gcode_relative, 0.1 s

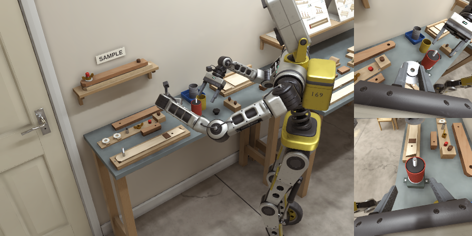R 471 -74 979, 33 62 -71, 92 -38 9, 78. L 579 91 1029, 7 -82 -57, -100 -9 0, 25. Base. Camera -15 1486 2030, 32 -75 -59, -94 -35 -6

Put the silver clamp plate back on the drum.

T1 G91 G1 X-5.0 Y-6.0 Z1.4 A-2.1 B0.1 C3.5 S77.7
T2 G91 G1 X0.0 Y0.0 Z0.0 A0.0 B0.0 C0.0 S0.4
